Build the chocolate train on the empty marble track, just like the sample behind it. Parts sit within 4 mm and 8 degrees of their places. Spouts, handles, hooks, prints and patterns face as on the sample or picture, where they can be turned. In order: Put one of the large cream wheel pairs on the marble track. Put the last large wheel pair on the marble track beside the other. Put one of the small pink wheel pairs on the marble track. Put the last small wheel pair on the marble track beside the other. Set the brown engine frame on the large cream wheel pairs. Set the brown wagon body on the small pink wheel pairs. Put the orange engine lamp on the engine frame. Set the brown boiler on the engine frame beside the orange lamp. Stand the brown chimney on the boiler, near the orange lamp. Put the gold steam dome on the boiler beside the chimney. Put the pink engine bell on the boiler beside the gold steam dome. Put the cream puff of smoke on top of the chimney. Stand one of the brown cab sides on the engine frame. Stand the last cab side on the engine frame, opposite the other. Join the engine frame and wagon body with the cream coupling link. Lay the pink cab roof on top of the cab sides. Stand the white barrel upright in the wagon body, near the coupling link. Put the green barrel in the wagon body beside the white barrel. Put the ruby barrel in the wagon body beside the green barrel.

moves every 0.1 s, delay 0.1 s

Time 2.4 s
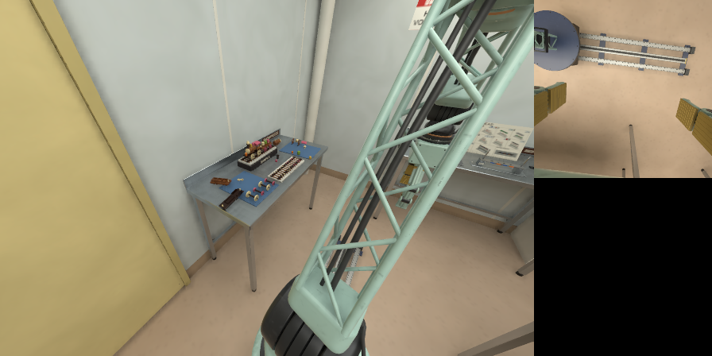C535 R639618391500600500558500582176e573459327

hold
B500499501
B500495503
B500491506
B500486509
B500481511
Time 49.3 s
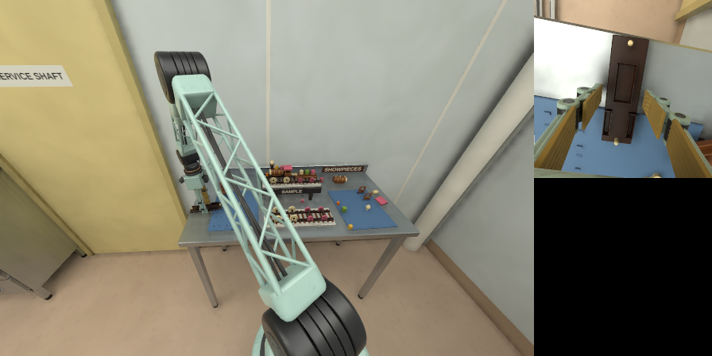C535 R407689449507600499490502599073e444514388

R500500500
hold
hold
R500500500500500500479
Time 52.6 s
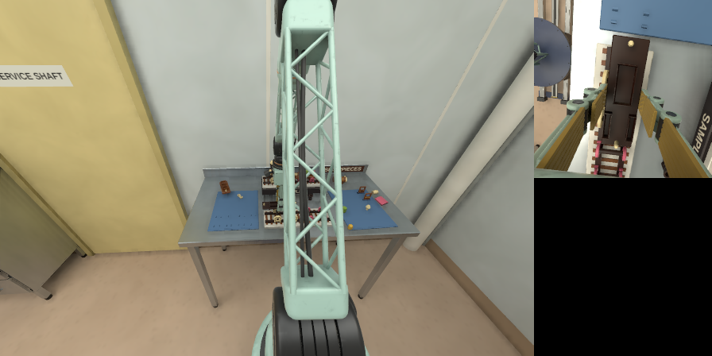C535 R520668431499600500494500600055e519477378

R516509498
R506508500
hold
hold
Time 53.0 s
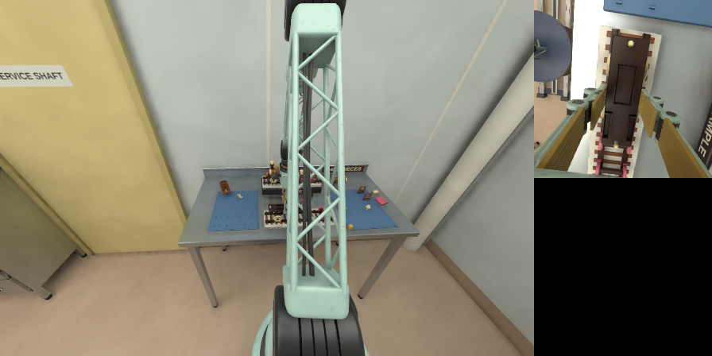C535 R526671429500600500494500600055e525479380

hold
hold
R500508500499501500500
R500515500
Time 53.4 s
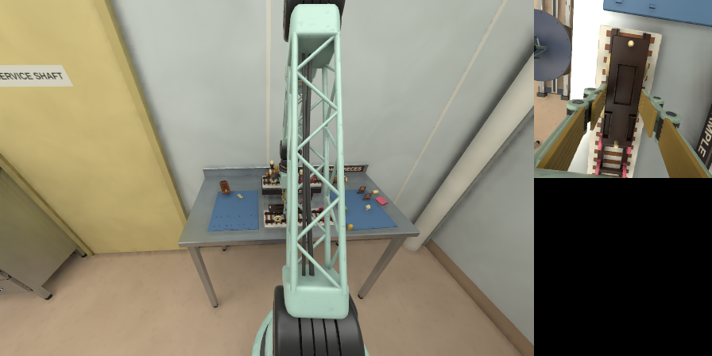C535 R526671430501600499494501600055e524479380

R500518501
R500515500
R500512500
R500508500
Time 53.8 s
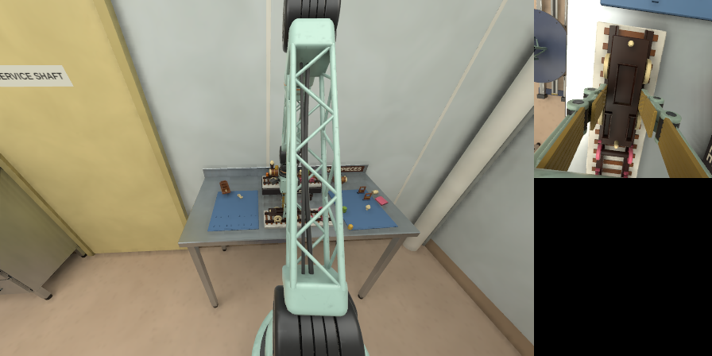C535 R526679430501600499495501600055e524484386

R500503500
R500501500
hold
hold
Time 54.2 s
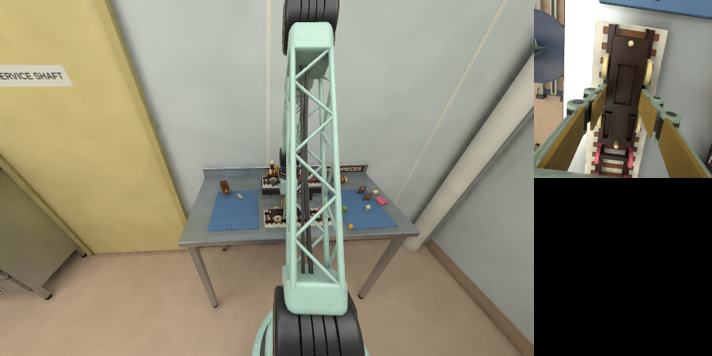C535 R526681430501600499495501600055e524486388

R500500500500500500518
hold
hold
hold
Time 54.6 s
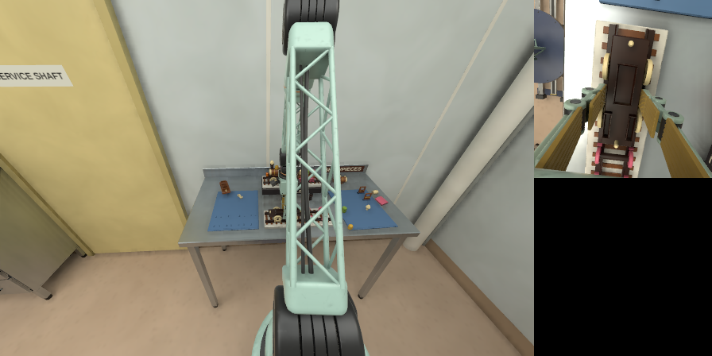C535 R526681430501600499495501600067e524486388

hold
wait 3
R499494501
R496486503500501500500
R486479509500505500500
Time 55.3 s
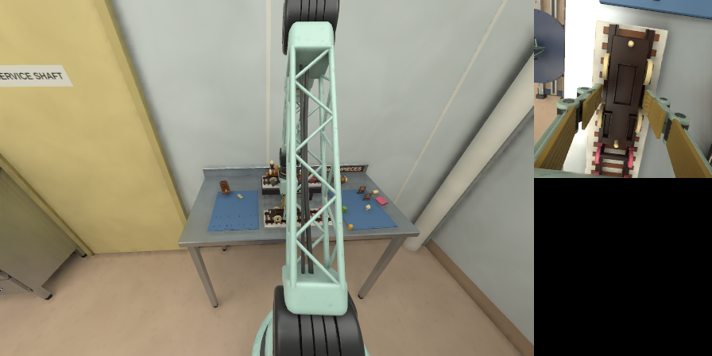C535 R526680430501600499495501600073e524485387

R476477516500509500500
R466481523500512500500
R459488528500514501500
R456494531500516501500
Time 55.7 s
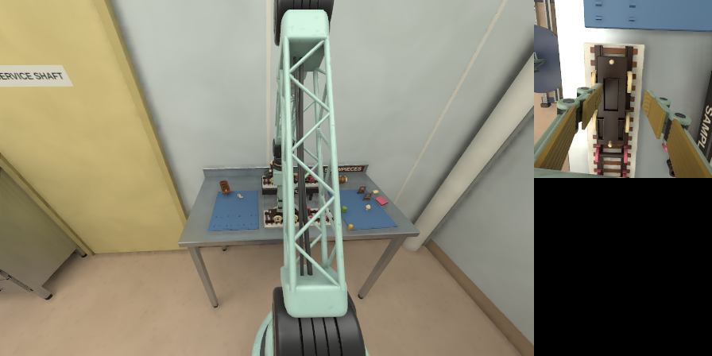C535 R516670436501600499507501600073e517481383

R456498531500516501500
R456499531501516501500
R455500531501516501500
R455500530501516501500
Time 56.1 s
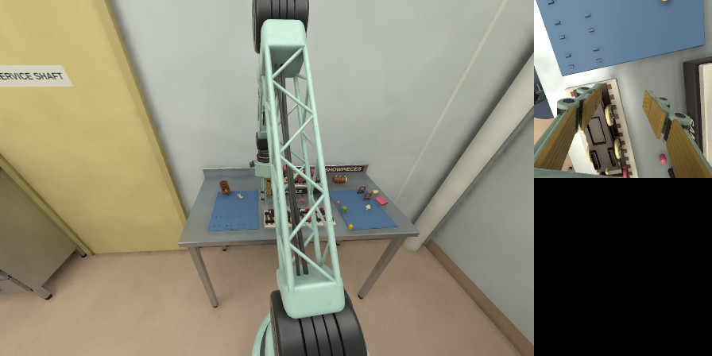C535 R497668450501600498532501595073e505486386

R455500531502516501500
R456500531502516502500
R456500530502516502500
R456501531502516501500
